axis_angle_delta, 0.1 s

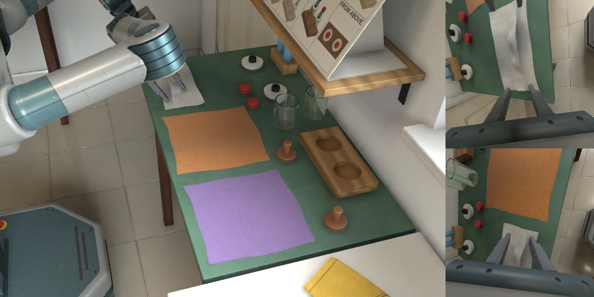R 567 40 843, 49 0 -87, -87 1 -49, 51. L 565 251 842, 49 -1 -87, -87 0 -49, 50. Base. Camera 334 -1201 1720, 22 72 -66, 96 -29 1

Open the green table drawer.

right position: -1.6 0.0 1.4; rotation: -0.04 1.00 0.00 2.0
left position: -1.6 0.0 1.4; rotation: 0.09 1.00 0.00 2.1
base: 0.0 0.0 0.0
